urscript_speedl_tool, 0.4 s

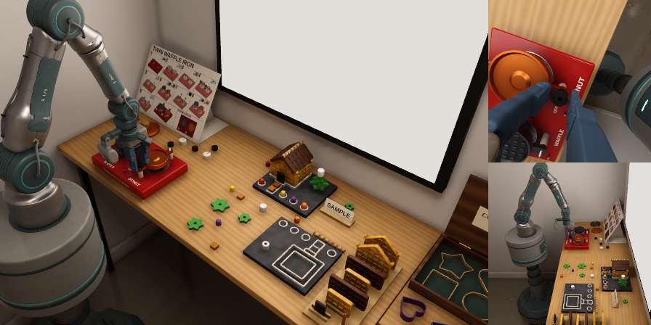R -382 1037 1245, 0 100 -1, -63 -1 -77, 33. Base. Camera 1139, 0 63 77, 100 0 0

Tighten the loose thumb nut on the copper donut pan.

speedl(in_tool([0.032, -0.014, -0.001, 0.02, -0.01, -2.23]), a=5)
rq_move(160)
set_base([0.000, 0.000, 0.000])
